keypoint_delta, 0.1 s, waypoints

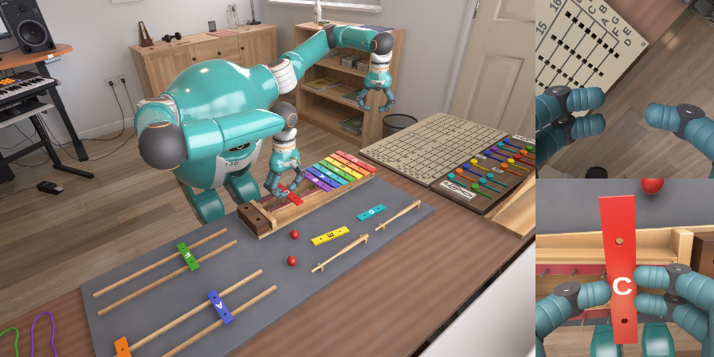R 13 553 723, 0 100 0, -83 0 -56, 16, tips 0 -18 130, 12 14 131, -12 14 131. L 357 488 1102, 0 100 0, -95 0 31, 28, tips 0 23 129, 12 -22 130, -12 -22 130. Base. Camera 662, -4 57 82, 100 7 0

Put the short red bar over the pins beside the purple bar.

R555488571488499494511500510t500504497i500497499m500497498 L500500500500501500500501500t500499500i500500500m500500500 B500499500
